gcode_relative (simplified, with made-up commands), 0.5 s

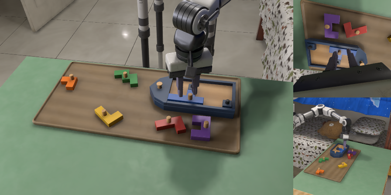R 732 164 89, 1 0 -100, 43 -90 0, 30. Camera 1328 254 654, -67 -24 -70, -28 96 -6

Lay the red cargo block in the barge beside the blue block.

G91 G1 X55.0 Y-30.9 Z-9.3
